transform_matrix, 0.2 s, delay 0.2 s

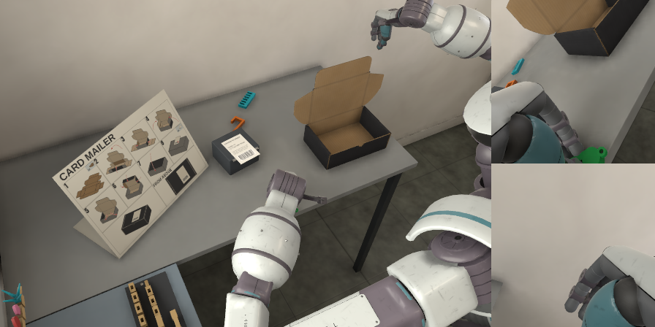R 708 -550 212, 13 -11 -98, 76 -63 17, 24, tips 22 36 153, 30 80 154, 5 81 154. L 566 148 23, 4 4 -100, -64 77 1, 5, tips 21 -44 153, 29 -69 155, 6 -71 154. Base. Camera 126 790 1081, 45 -48 -75, -73 -68 0
right matrix: 0.639 0.758 0.132 0.708 0.769 -0.629 -0.113 -0.550 -0.003 0.174 -0.985 0.212; gripper: 0.024; thumb: 0.022 0.036 0.153; index: 0.030 0.080 0.154; middle: 0.005 0.081 0.154
left matrix: -0.769 -0.638 0.038 0.566 -0.637 0.770 0.040 0.148 -0.055 0.007 -0.998 0.023; gripper: 0.005; thumb: 0.021 -0.044 0.153; index: 0.029 -0.069 0.155; middle: 0.006 -0.071 0.154
base: 0.000 0.000 0.000

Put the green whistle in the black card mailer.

right thumb: 0.021 0.035 0.153
left matrix: -0.818 -0.574 0.040 0.584 -0.573 0.819 0.036 0.127 -0.054 0.006 -0.999 0.083; gripper: 0.000; thumb: 0.023 -0.062 0.147; index: 0.029 -0.057 0.150; middle: 0.007 -0.065 0.152
